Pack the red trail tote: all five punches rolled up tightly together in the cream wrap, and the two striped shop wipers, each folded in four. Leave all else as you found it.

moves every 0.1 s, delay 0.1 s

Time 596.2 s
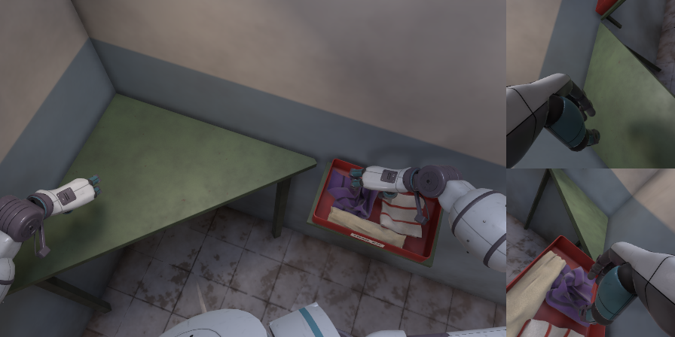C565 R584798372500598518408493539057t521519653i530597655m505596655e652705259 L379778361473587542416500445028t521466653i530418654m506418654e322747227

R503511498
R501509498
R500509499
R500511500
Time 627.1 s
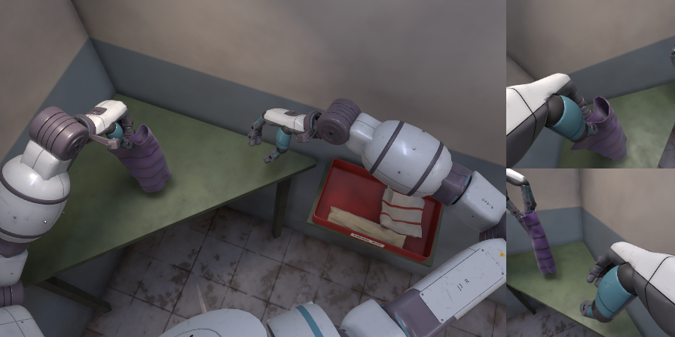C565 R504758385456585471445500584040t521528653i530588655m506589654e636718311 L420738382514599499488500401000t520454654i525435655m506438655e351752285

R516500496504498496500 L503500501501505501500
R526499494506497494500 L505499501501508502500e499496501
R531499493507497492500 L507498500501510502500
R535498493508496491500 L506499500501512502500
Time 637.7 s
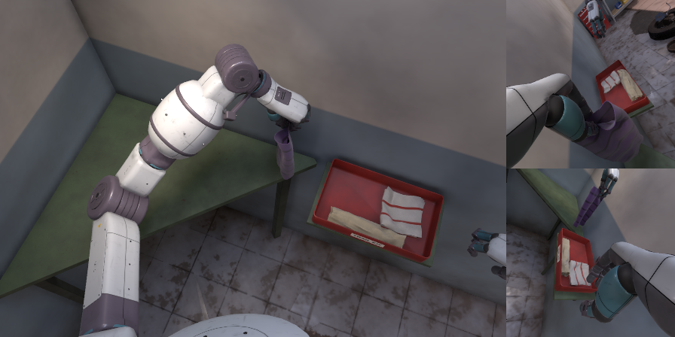C565 R640760311505599515435492576040t521528653i530588655m506589654e647694174 L523744396511598516404507525000t521454654i525435655m506439654e417751343

L522508498503505498500
L523509496503504498500
L524509495503503498500
L524510495503503498500
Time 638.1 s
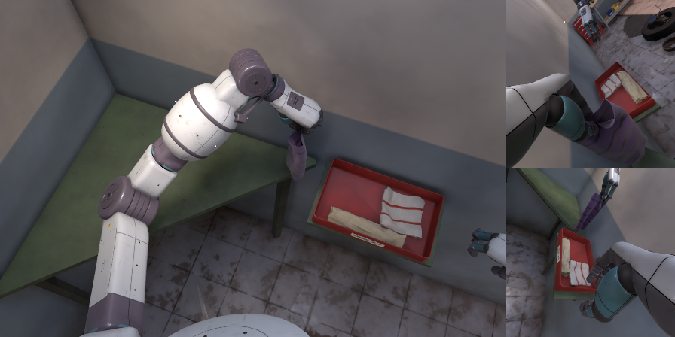C565 R639760311505599515435492576040t521528653i530588655m506589654e647694174 L533747395516597519406509534000t521454654i525435655m506439654e423753343

L525509495503503498500
L524509495503503498500
L524509495502502498500
L523510493
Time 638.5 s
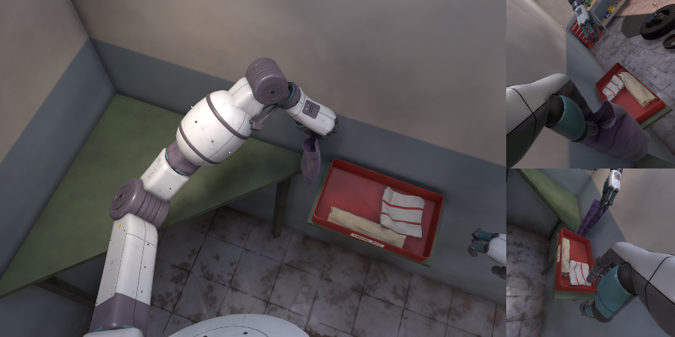C565 R639760311505599515435492576040t521528653i530588655m506589654e647694174 L543751393519596522408510538000t521454654i525435655m506439654e429755342

L523510492501501499500
L523510491501501498500
L522510491500501498500e511505498
L522511491
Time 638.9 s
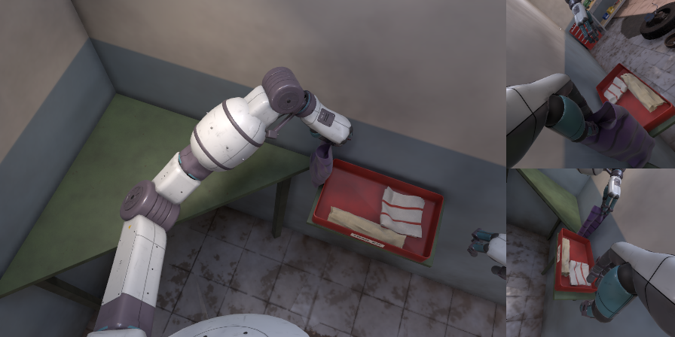C565 R640760311505599515435492576040t521528653i530588655m506589654e647694174 L553755390521595523409511540000t521454654i525435655m506439654e435758342

L523510491500501498500
L522512491
L521512491499500498500
L520514491
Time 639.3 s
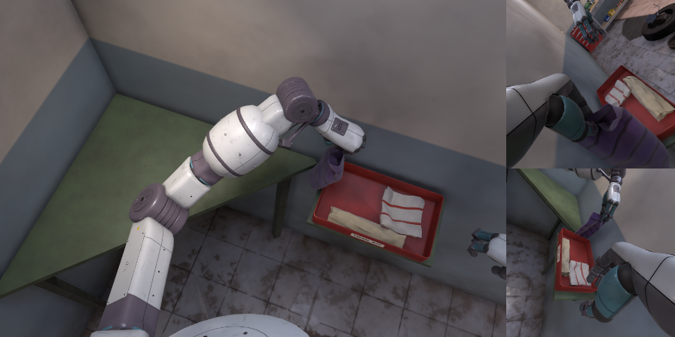C565 R640760311505599515435492576040t521528653i530588655m506589654e647694174 L562760387523595522410513541000t521454654i525435655m506439654e440760341

L519515491500500498500
L520515491500501498500
L519516491
L519516492499501499500e506501499
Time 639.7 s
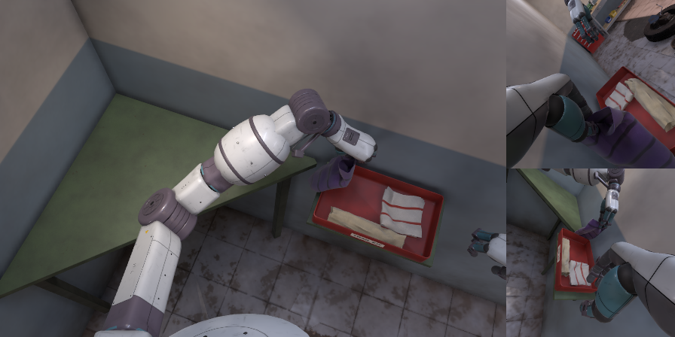C565 R639760311505599515435492576040t521528653i530588655m506589654e647694174 L571766383525594521410515541000t521454654i525435655m506439654e445764339

L519516491499501498500e501496502
L519515491e502498501
L518517491500500498500e503499500
L518517491499500498500e502496502
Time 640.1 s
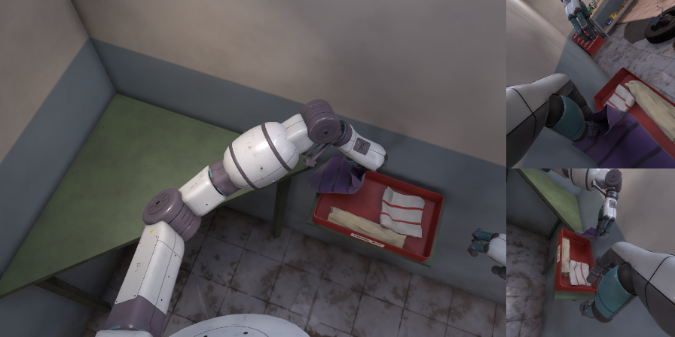C565 R639760311505599515435492576040t521528653i530588655m506589654e647694174 L580773379527594520411517542000t521454654i525435655m506439654e448764339

L518516492499501498500e501492503
L515514493500501498500e501494503
L511509496500500498500e501495502
L505505498
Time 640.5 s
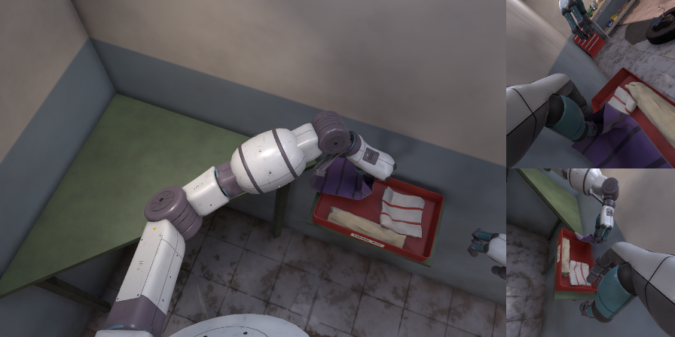C565 R640760311505599515435492576040t521528653i530588655m506589654e647694174 L586779376529594519411519542000t521454654i525435655m506439654e449761340

L501501499
hold
hold
hold
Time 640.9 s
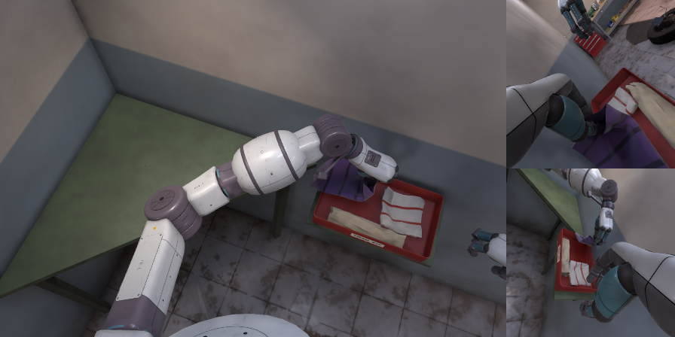C565 R639760311505599515435492576040t521528653i530588655m506589654e647694174 L588780375530593519411520542000t521454654i525435655m506439654e449761340

hold
hold
L502501498e500496502
L504502497e499493503
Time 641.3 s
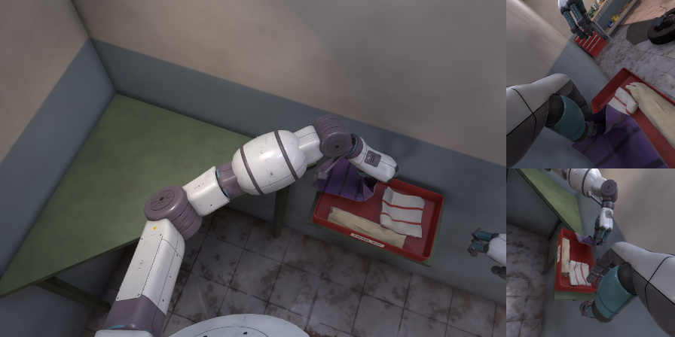C565 R640760311505599515435492576040t521528653i530588655m506589654e647694174 L588780375530593519411520542000t521454654i525435655m506439654e449761340

L506503494499501500500e499493503
L507504493499501499500e500494503
L509505492e501495502
L508505492499500499500e501495502
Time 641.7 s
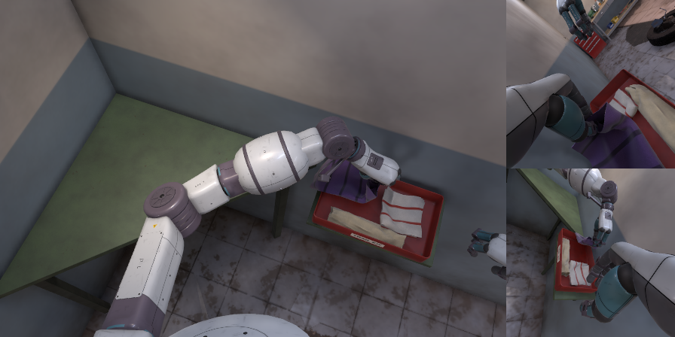C565 R639760311505599515435492576040t521528653i530588655m506589654e647694174 L590781373531593518412521542000t521454654i525435655m506439654e448759341

L508505491e502495502
L508505492499501499500e502495502
L509504492499501498500e503494502
L509504492498500498500e503495502
